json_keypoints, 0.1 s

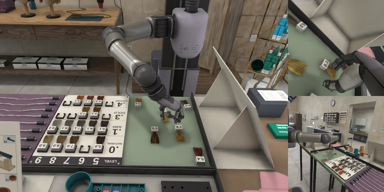R 534 -127 925, 0 -2 -100, 17 98 -2, 34, tips 13 16 105, 20 63 105, 6 62 106, -8 34 55. Base. Camera 1108 -225 1433, -82 0 -58, -1 100 1
{"arm": {"points": [534.3, -124.5, 1044.8, 529.7, -153.4, 925.4, 539.0, -100.2, 924.4], "thumb": [12.6, 15.9, 104.8], "index": [19.7, 62.6, 105.3], "middle": [5.7, 62.3, 105.6], "ring": [-8.2, 33.8, 55.4]}, "base": [0.0, 0.0, 0.000]}

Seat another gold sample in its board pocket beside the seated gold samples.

{"arm": {"points": [527.9, -88.0, 1025.0, 528.3, -115.3, 905.0, 528.3, -61.0, 905.0], "thumb": [12.8, 15.6, 104.8], "index": [19.7, 62.7, 105.2], "middle": [5.7, 62.4, 105.5], "ring": [-8.2, 33.8, 55.2]}, "base": [0.1, -0.1, 0.000]}
